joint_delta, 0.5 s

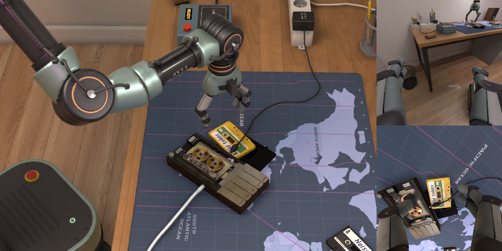R joints 2 45 88 45 -88 7, 429 -497 76, 2 0 -100, 99 -16 2, 72, tips 0 -45 146, 12 44 146, -12 44 146. L joints 28 32 23 102 -94 -37, 503 355 78, 33 -90 -28, -94 -33 -4, 126, tips 0 75 145, 12 -74 147, -12 -74 147. Torso joints 757. Camera -249 -1206 1137, 42 52 -75, 75 -66 -4

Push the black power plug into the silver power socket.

R503482479482512441501t500500500i500500500m500500500 L499500501500500500500
